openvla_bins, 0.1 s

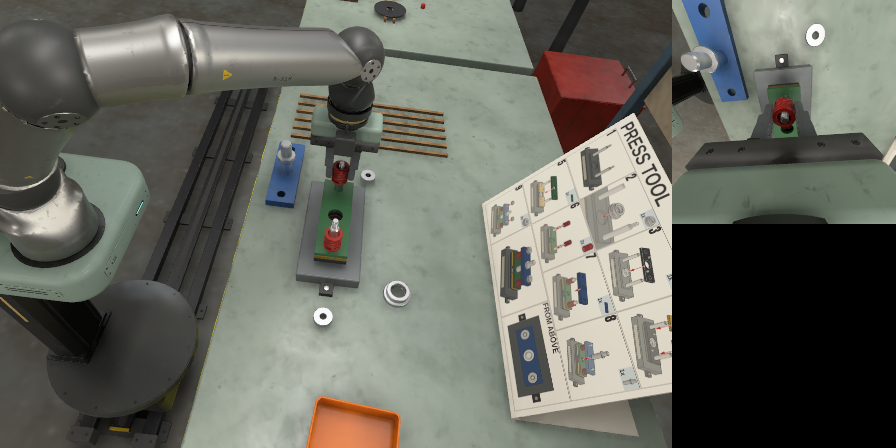R 8 -95 761, -9 60 79, 99 12 2, 29. Base. Camera 649, 9 -61 -79

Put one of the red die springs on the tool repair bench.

129 120 118 128 128 128 44 128 128 128
